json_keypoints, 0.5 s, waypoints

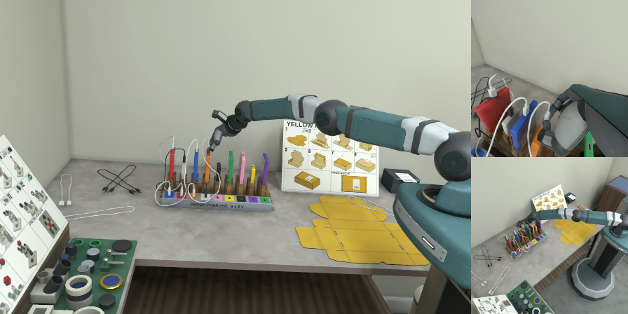R 582 -646 179, 46 10 -88, 3 -100 -9, 2, tips 19 33 107, 19 56 109, 6 45 62. Base. Camera 616 741 707, -9 -93 -37, -99 6 10
{"arm": {"points": [527.5, -658.1, 285.1, 582.0, -635.1, 180.1, 582.8, -657.4, 178.0], "thumb": [18.9, 33.0, 107.4], "index": [18.9, 56.0, 108.8], "middle": [6.3, 44.9, 62.2]}, "base": [0.0, 0.0, 0.000]}

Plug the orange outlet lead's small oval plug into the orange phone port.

{"arm": {"points": [526.6, -658.4, 281.7, 581.7, -637.4, 176.7, 582.5, -657.3, 175.1], "thumb": [22.0, 61.0, 86.4], "index": [24.9, 31.0, 87.8], "middle": [6.3, 45.7, 61.6]}}
